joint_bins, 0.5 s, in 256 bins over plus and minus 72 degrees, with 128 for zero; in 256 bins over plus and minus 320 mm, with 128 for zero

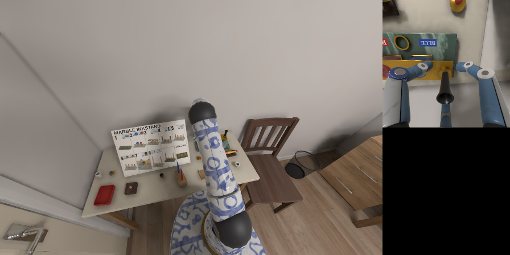R joints -6 50 -21 83 21 51 -75, 598 -67 891, 0 1 -100, 59 81 0, 54, tips 0 -38 146, 27 15 147, -32 17 146. Torso joints 572. Base. Camera 19 132 1599, 69 -16 -70, -23 -97 0

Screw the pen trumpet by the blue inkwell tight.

128 128 128 128 128 128 128 84 128 132 128 128 128 128 129 128 128 128 128 128 128
